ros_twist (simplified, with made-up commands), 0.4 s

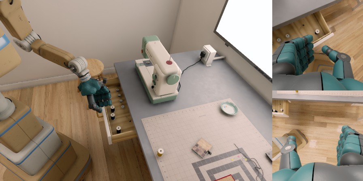R 654 -255 1108, 19 34 -92, 76 -65 -8, 156, tips 0 -96 181, 43 93 184, 14 93 184, -14 93 184, -43 93 184. L 354 321 819, 50 -10 -86, 24 -94 25, 29, tips 0 29 180, 43 -26 183, 14 -26 183, -14 -26 183, -43 -26 183. Camera 793 -141 1631, -29 61 -74, 88 47 4

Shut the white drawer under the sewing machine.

right_twist: {linear: {x: 0.000, y: -0.003, z: -0.001}, angular: {x: 0.00, y: 0.00, z: 0.00}}
right_gripper: {position: 0.156}
right_thumb: {thumb_x: 0.000, thumb_y: 0.000, thumb_z: 0.000}
right_index: {index_x: 0.000, index_y: 0.000, index_z: 0.000}
right_middle: {middle_x: 0.000, middle_y: 0.000, middle_z: 0.000}
right_ring: {ring_x: 0.000, ring_y: 0.000, ring_z: 0.000}
right_little: {little_x: 0.000, little_y: 0.000, little_z: 0.000}
left_twist: {linear: {x: -0.182, y: -0.077, z: -0.059}, angular: {x: -0.06, y: -0.18, z: 0.11}}
left_gripper: {position: 0.029}
left_thumb: {thumb_x: 0.000, thumb_y: 0.000, thumb_z: 0.000}
left_index: {index_x: 0.000, index_y: 0.000, index_z: 0.000}
left_middle: {middle_x: 0.000, middle_y: 0.000, middle_z: 0.000}
left_ring: {ring_x: 0.000, ring_y: 0.000, ring_z: 0.000}
left_little: {little_x: 0.000, little_y: 0.000, little_z: 0.000}
